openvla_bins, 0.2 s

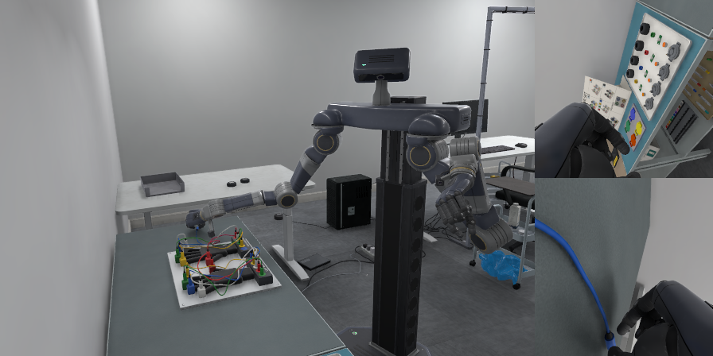R -334 232 1836, -3 40 92, -100 4 -5, 6, tips 15 32 124, 16 62 125, 6 44 74, -10 40 66, -21 39 59. L 475 127 932, 26 88 -39, 93 -13 34, 11, tips 15 -28 124, 15 -66 126, 6 -43 74, -10 -40 66, -22 -39 60. Base. Camera 1451, -4 -97 -25

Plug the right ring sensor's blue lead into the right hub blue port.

128 134 130 128 128 128 23 127 123 129 127 132 129 128 128 129 128 128 129 128 128 128 128 128 128 128 128 128 30 128 128 128 128 128 128 128 128 128 128 128 128 128 128 128 128 128 128
